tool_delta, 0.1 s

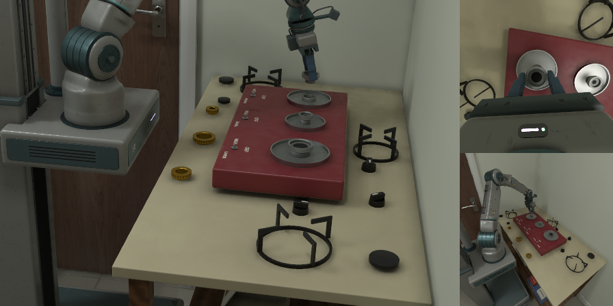R 239 663 1935, 25 97 2, 10 0 -99, 46. Base. Camera 1627, 1 42 91, 100 -3 0

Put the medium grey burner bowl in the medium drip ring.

R499500504500500500490 B500500500
